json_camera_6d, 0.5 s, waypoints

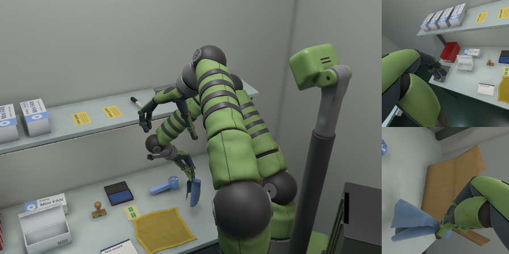R 4 223 1671, 47 87 16, 49 -41 77, 0, tips 16 35 146, 15 49 145, 6 36 68. L -55 12 1063, -1 85 53, 94 19 -28, 118, tips 15 27 141, 23 -110 144, 6 -110 144. Camera 1283, 1 -85 -53
{"right": {"position": [0.004, 0.223, 1.671], "rotation": [-0.739, 0.284, 0.612, 0.485, -0.406, 0.774], "gripper": 0.000, "thumb": [0.016, 0.035, 0.146], "index": [0.015, 0.049, 0.145], "middle": [0.006, 0.036, 0.068]}, "left": {"position": [-0.055, 0.012, 1.063], "rotation": [0.336, -0.496, 0.801, 0.942, 0.186, -0.280], "gripper": 0.118, "thumb": [0.015, 0.027, 0.141], "index": [0.023, -0.110, 0.144], "middle": [0.006, -0.110, 0.144]}}

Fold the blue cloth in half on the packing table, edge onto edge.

{"right": {"position": [0.004, 0.223, 1.671], "rotation": [-0.739, 0.283, 0.611, 0.485, -0.406, 0.775], "gripper": 0.000, "thumb": [0.015, 0.046, 0.145], "index": [0.016, 0.038, 0.140], "middle": [0.007, 0.036, 0.066]}, "left": {"position": [-0.055, 0.012, 1.063], "rotation": [0.336, -0.496, 0.800, 0.942, 0.187, -0.280], "gripper": 0.118, "thumb": [0.015, 0.027, 0.141], "index": [0.023, -0.110, 0.144], "middle": [0.006, -0.110, 0.144]}}
